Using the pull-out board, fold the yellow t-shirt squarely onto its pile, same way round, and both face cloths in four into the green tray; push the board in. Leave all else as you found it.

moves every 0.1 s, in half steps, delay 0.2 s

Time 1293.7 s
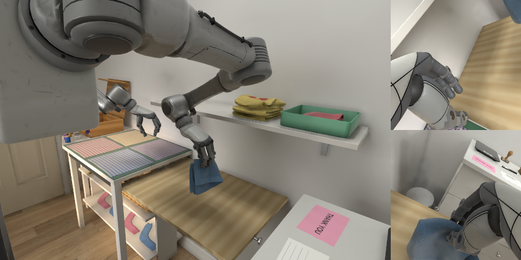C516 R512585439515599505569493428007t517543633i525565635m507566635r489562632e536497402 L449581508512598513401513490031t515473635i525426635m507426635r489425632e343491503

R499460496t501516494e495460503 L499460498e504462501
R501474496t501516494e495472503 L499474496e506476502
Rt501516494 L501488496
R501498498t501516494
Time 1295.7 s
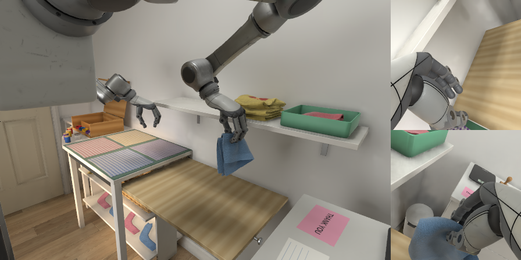C516 R535553418515598510576495436007t517543633i525565635m507566635r489561631e553457381 L449571508512598513401513490031t515473635i525426635m507426635r489425632e343480503

R549438453500496500500t501516494
R549438455500496500500t501516494
R548440457500496500500t501516494
R548440457500496500500t501516494
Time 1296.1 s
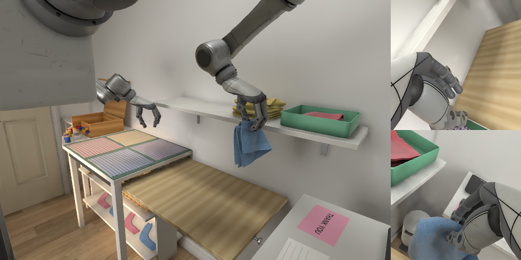C516 R545541409514598511579496438006t517543633i525565635m507566635r489561631e558445363 L449571508512598513401513490031t515473635i525426635m507426635r489425632e343480503

R548438457500496500500t501516493
R549438455500496500500t501516493
R547440454500496500500t501516494
R550442457500496500500t501516494
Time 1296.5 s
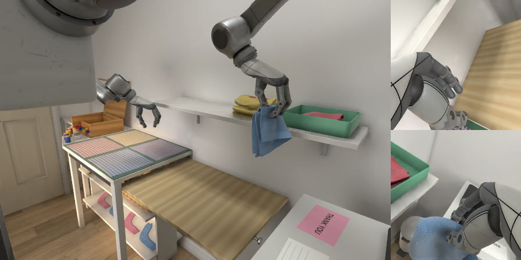C516 R555528400513598512580496441006t517543633i525565635m507566635r489561631e559436345 L449571508512598513401513490031t515473635i525426635m507426635r489425632e343480503

R554444460t501516494
R558450467t501516493e484482436
R564458475t501516493
R569464481500502500500t501516494
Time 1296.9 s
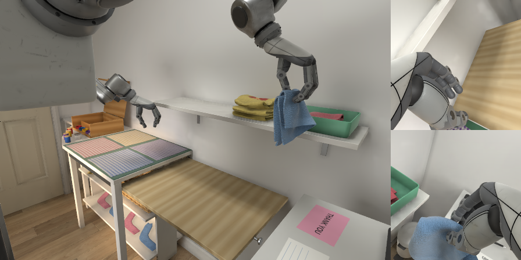C516 R566516392512598512582497443006t517543633i525565635m507566635r489561631e557430326 L449571508512598513401513490031t515473635i525426635m507426635r489425632e343480503

R572468484500504500500t501516494
R574470486498504499500t501516494
R574470486498504499500t501516493
R572468486501504498500t501516493
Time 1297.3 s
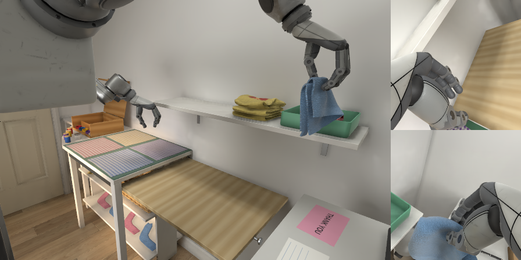C516 R580509388512599512581497441006t517543633i525565635m507566635r489561631e555429316 L449571508512598513401513490031t515473635i525426635m507426635r489425632e343480503

R572470486501504498500t501516494
R571472487t501516494
R572476492501504498500t501516494
R572484502501504498500t501516494
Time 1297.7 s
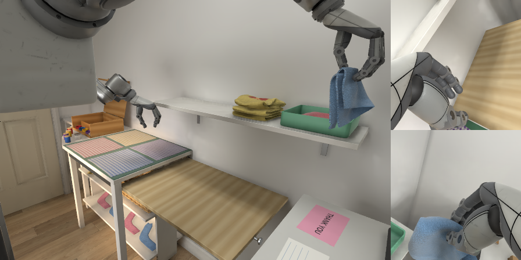C516 R596503385512599511579497439006t517543633i525565635m507566635r489561631e554429313 L449571508512598513401513490031t515473635i525426635m507426635r489425632e343480503

R572494510498504499500t501516494
R570502518498504499500t501516494
R568504524501506498500t501516494
R567506528501506498500t501516494
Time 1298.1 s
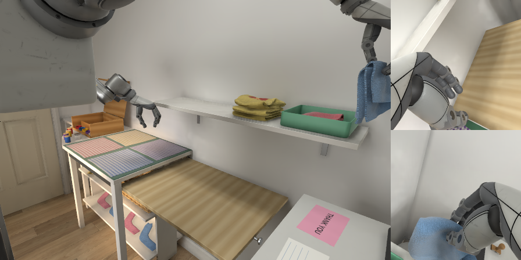C516 R611499385512599510578497437007t517543633i525565635m507566635r489561631e555430317 L449571508512598513401513490031t515473635i525426635m507426635r489425632e343480503

R567508528499504498500t501516494
R563510527499504498500t501516494
R557510527499504498500t501516493
R543512532t501516493
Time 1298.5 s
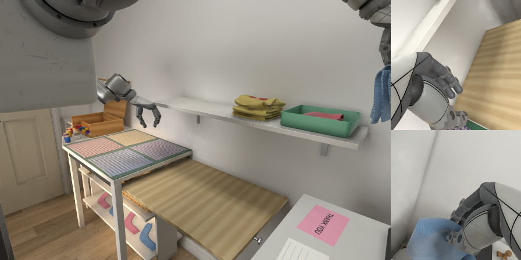C516 R626501390511599508575497434007t517543633i525565635m507566635r489561631e558434328 L449571508512598513401513490031t515473635i525426635m507426635r489425632e343480503

R526518534499502496500t501516494m499493498
R514520535499502496500t501516494
R506520534499502496500t501517494
R503520536499502496500t501517493
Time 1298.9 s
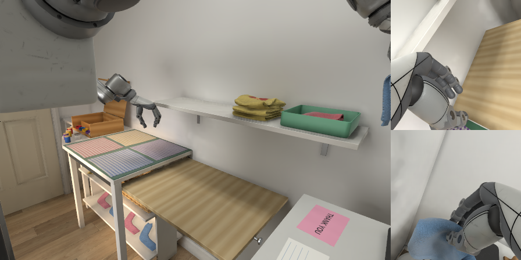C516 R636504397512599507574496433007t517543633i525565635m507566635r489561631e560438340 L449571508512598513401513490031t515473635i525426635m507426635r489425632e343480503

R502520533t501517493i498489496
R501514521499500498500t501517493
Rt501517493
R498498499t501517493
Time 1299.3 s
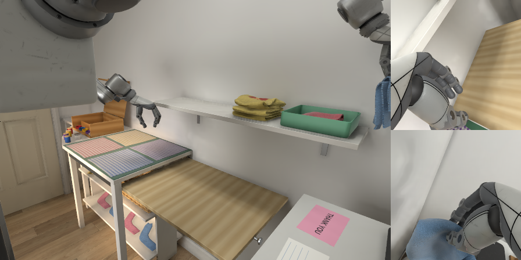C516 R638508404514599506573493432006t517543633i525565635m506566635r489561631e561442349 L449571508512598513401513490031t515473635i525426635m507426635r489425632e343480503

Rt501517493i499488496
Rt501517493
Rt501517493
Rt501517493
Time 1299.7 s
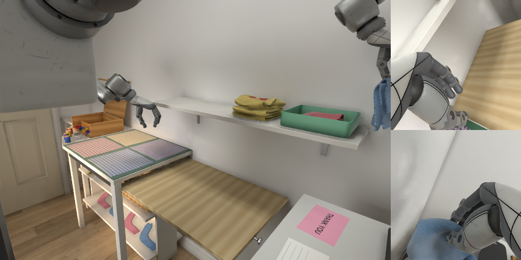C516 R638509405515599505573493432006t517543633i525565635m506566636r489561631e561443351 L449571508512598513401513490031t515473635i525426635m507426635r489425632e343480503

Rt501517493
Rt501517493
Rt501517493
Rt501517493
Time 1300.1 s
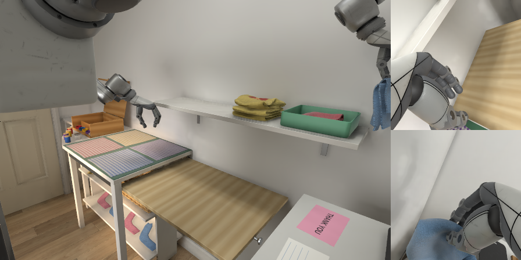C516 R638509405515599505573493432006t517543633i525564635m506566636r489561631e560443351 L449571508512598513401513490031t515473635i525426635m507426635r489425632e343480503

Rt501517493
Rt501517493
Rt501517493
Rt501517493
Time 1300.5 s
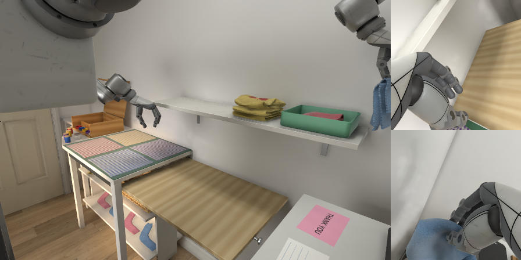C516 R638509405515599505573493432006t517543633i525564635m506566636r489561631e560443351 L449571508512598513401513490031t515473635i525426635m507426635r489425632e343480503

Rt501517493
Rt501517493
Rt501517493
Rt501517493
Rt501517493
Rt501517493
Rt501517493
Rt501517493
R493500502t501517493
R481504516t501517493
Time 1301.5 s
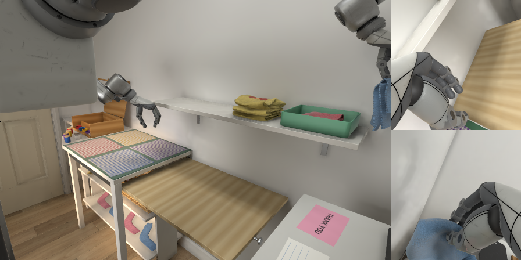C516 R638509405515599505573493432006t517543633i525564635m506566636r489561631e560443351 L449571508512598513401513490031t515473635i525426635m507426635r489425632e343480503

R470510527499502498500t501517493
R465512532t501517493
R465512532t501517493
R468512529498500499500t501517493
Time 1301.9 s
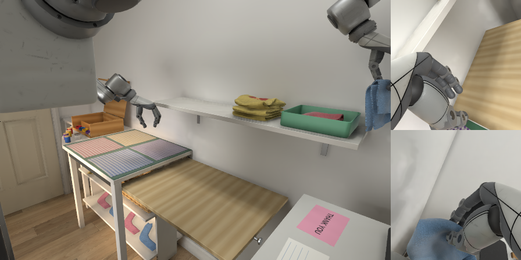C516 R634511409516599505572492431006t517543633i525565635m506566636r489561631e560443353 L449571508512598513401513490031t515473635i525426635m507426635r489425632e343480503

R471512525t501517493
R472514522498500499500t501517493
R472514522498500501500t501517493
R471516524498500501500t501517493
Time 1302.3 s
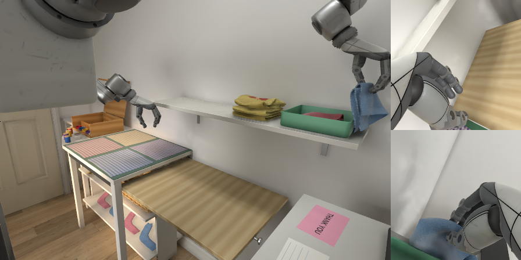C516 R628514416517599503572490431006t517543633i525565635m506566636r489561631e559444357 L449571508512598513401513490031t515473635i525426635m507426635r489425632e343480503

R471516525498500499500t501517493
R471516524t501517493
R471516524499500498500t501517493
R471516524497500497500t501517493
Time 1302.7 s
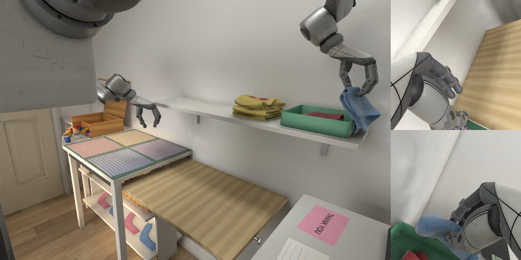C516 R623518421517599502572489432006t517543633i525565635m506566636r489561631e559445362 L449571508512598513401513490031t515473635i525426635m507426635r489425632e343480503

R469516525t501517493
R469516525498500499500t501517493
R471516525499502498500t501517493
R471514524497502497500t501517493
